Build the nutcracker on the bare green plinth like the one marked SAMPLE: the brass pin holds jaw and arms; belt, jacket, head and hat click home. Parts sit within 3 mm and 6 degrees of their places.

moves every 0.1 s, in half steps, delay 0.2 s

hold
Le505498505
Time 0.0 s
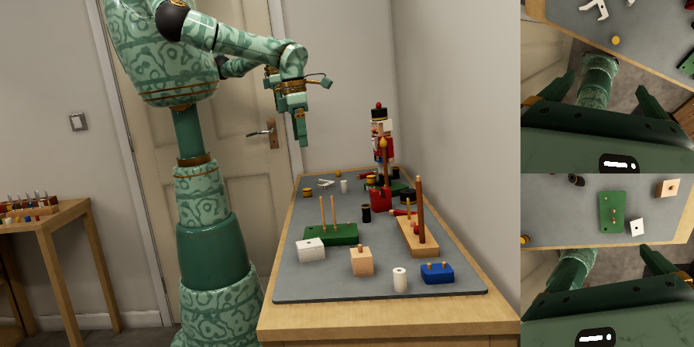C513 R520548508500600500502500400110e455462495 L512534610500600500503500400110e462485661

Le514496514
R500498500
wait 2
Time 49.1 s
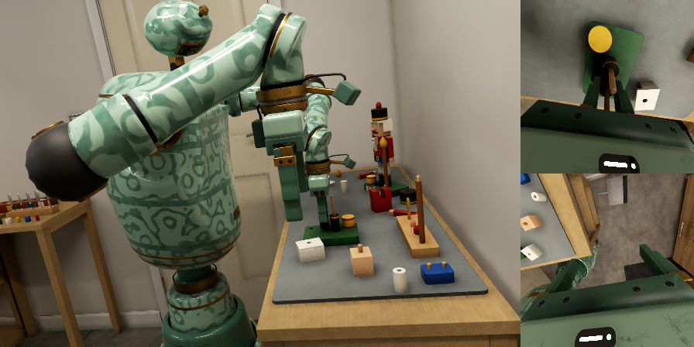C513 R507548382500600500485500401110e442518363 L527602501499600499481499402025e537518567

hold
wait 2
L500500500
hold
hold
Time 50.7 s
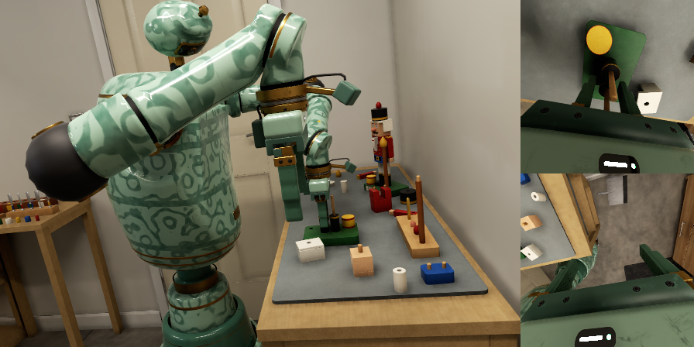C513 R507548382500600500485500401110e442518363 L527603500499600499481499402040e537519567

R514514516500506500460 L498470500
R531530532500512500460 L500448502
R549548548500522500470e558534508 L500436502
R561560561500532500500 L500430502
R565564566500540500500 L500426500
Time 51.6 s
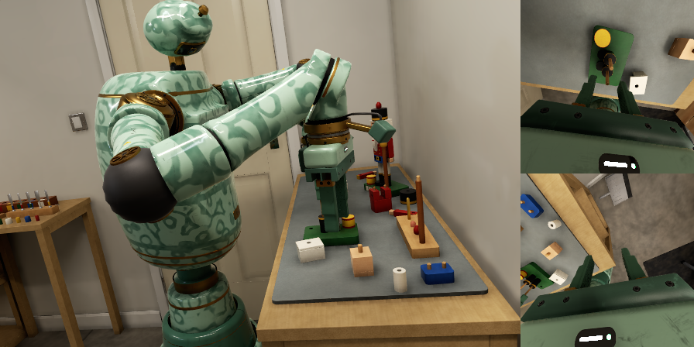C513 R525566400499600500450500413050e466532369 L528581502500600499481499402040e535502573

R568566568500550498500e567548550 L515494609
R565566566500548498500e564550556 L515498613
R563566566500546498500e559548561 L515500611
R563568564500540498500 L517500609
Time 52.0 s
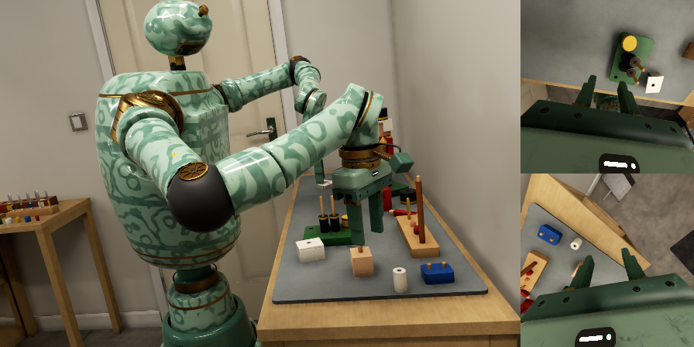C513 R539581415499600500422499437050e481542380 L531578523500600499481499402040e528502596

R556568557500532498500 L516502603
R540558539502522498500 L511502583
R521546521502512498500 L508500557
R507526507 L504500528
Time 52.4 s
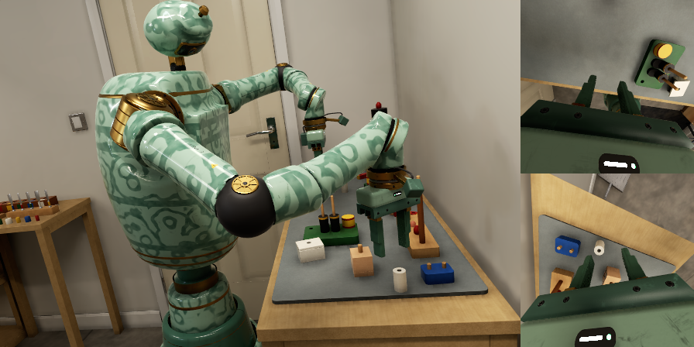C513 R552595427499600500408499460050e491550392 L535578545500600499481499402040e515505614

R500508500500502498500
hold
hold
R498516500
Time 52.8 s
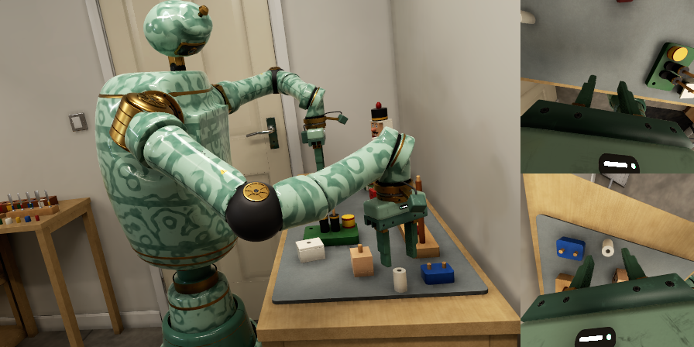C513 R554599429500600501407500464050e491552394 L535578550500600499481499402040e513505617

R498532500
R498536498
R500532498
R498528500
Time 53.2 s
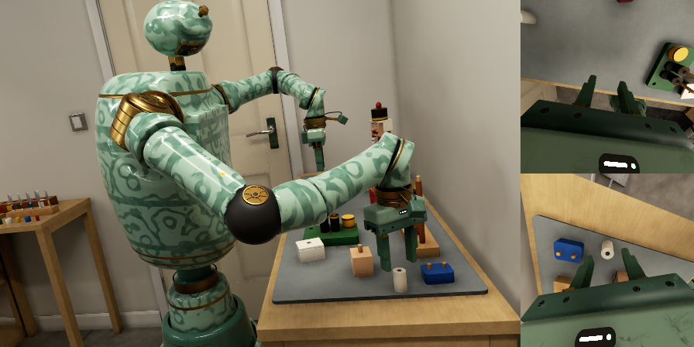C513 R554604429500600501407500464050e490554395 L535578550500600500481500402040e513505617

R498524500
R498516500
hold
hold
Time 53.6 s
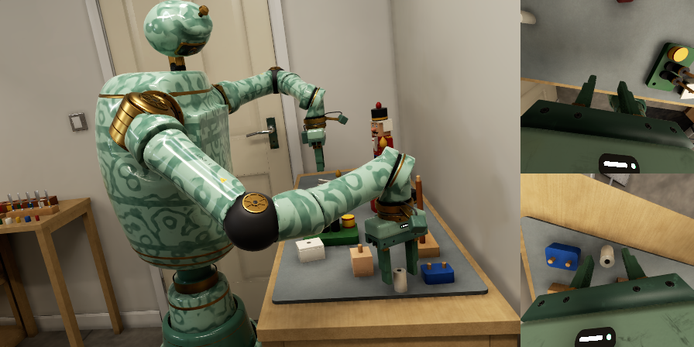C513 R553610429500600501407500464050e489557396 L535578550500600500481500402040e513505617

R500498500500500500460
R500498500500500500460
R500498500500500500461
hold
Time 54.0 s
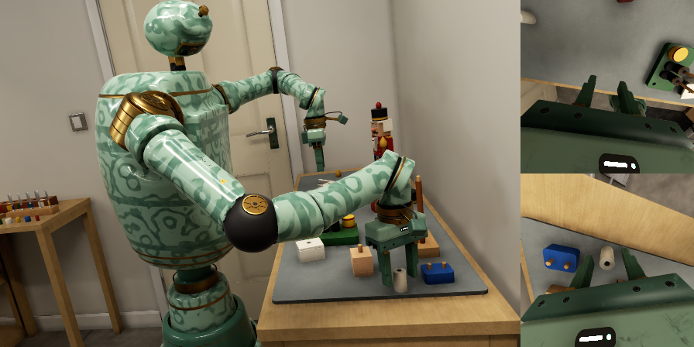C513 R553610429500600501407500464025e489557396 L535578550500600500481500402040e513505617

hold
hold
R497474506500498500500
R492448519500494500500
R486430546500486500500
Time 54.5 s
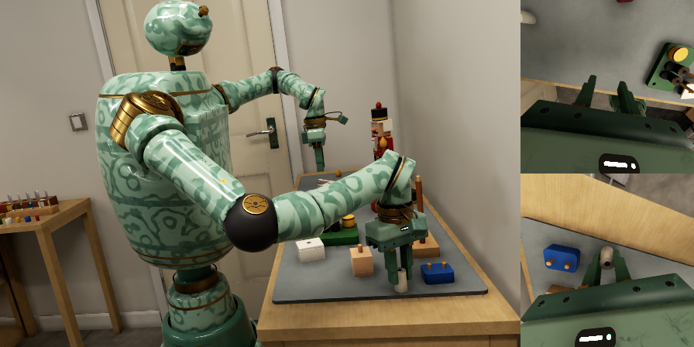C513 R553610429500600501407500464022e489557396 L535578550500600500481500402040e513505617

R480422573500476500500e528474510
R476422590500470500500
R473426598500466502500
R471432603500464502500
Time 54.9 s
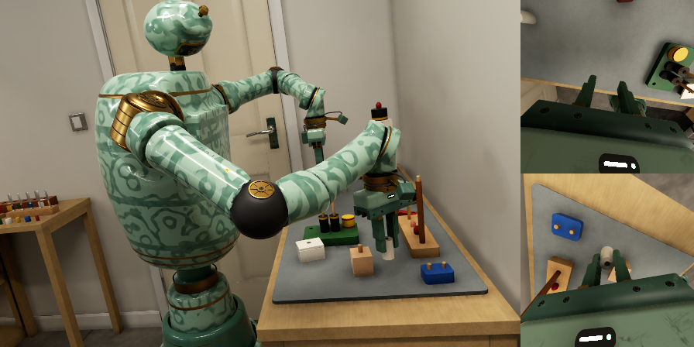C513 R550593443501600501414501450022e494550397 L535578550500600500481500402040e513505617

R470436607500462502500
R468444609502460500500e551450550
R468452611502460500500e548458560
R467462615500464500500e544470575
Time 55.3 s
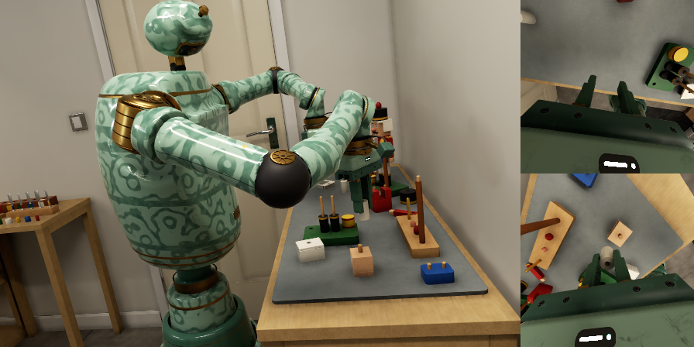C513 R544579465500600501431501428022e505540405 L535578550500600500481500402040e513505617

R467472617500466502500e541470583
R469482615500470500500e535468584
R470492607502476500500e525482583
R480510573502486500500
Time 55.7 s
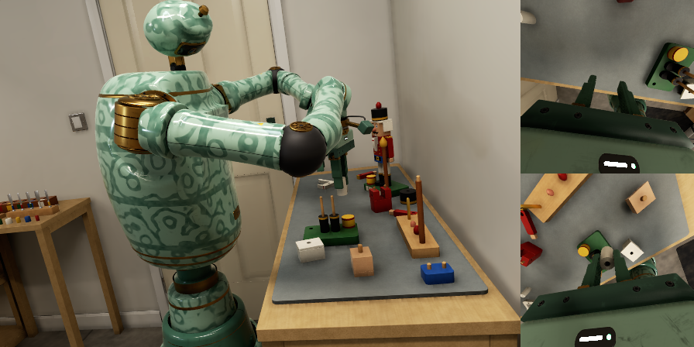C513 R537573489500600500451500413022e514533422 L535578550500600500481500402040e513505617

R489526538502494500500
R496524513
hold
hold
